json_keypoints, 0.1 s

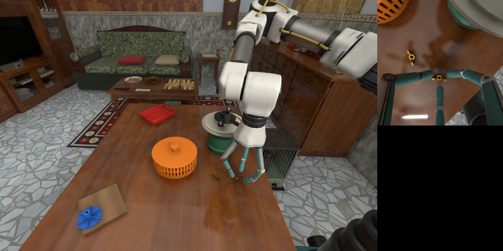R 400 -135 27, 0 0 -100, -99 -14 0, 32, tips 0 -22 199, 19 11 199, -20 11 199. Base. Camera 549 249 470, 4 -83 -56, -100 -5 0
{"arm": {"points": [400.1, -134.2, 147.2, 426.1, -131.1, 27.2, 374.9, -138.2, 27.1], "thumb": [0.0, -22.2, 199.1], "index": [19.0, 11.0, 199.3], "middle": [-19.6, 11.1, 199.2]}, "base": [0.0, 0.0, 0.000]}

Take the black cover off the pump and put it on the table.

{"arm": {"points": [399.9, -137.2, 201.1, 434.5, -133.7, 81.2, 365.7, -141.3, 81.0], "thumb": [0.0, -31.2, 199.1], "index": [26.4, 15.7, 199.3], "middle": [-27.6, 16.1, 199.2]}, "base": [0.1, 0.0, 0.000]}
